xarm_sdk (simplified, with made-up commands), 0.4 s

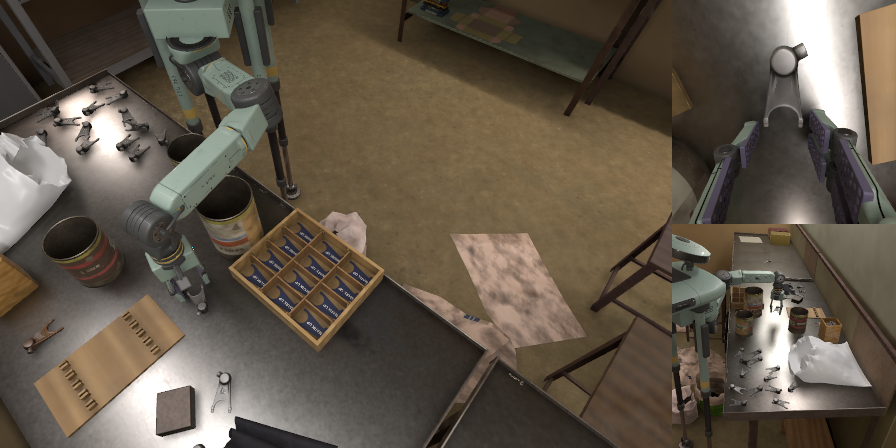R 832 32 19, 0 0 -100, 52 -86 0, 50. Base. Camera 1240 362 840, -57 1 -82, 3 100 -1
arm.set_servo_cartesian([831.9, 32.5, 19.3, -179.9, -0.2, 31.0])
arm.set_gripper_position(357)
base.move(0.0, 0.0, 0.0)

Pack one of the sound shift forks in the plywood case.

arm.set_servo_cartesian([831.9, 32.5, 18.6, -179.9, -0.2, 31.0])
arm.set_gripper_position(258)
base.move(-0.1, 0.0, 0.0)
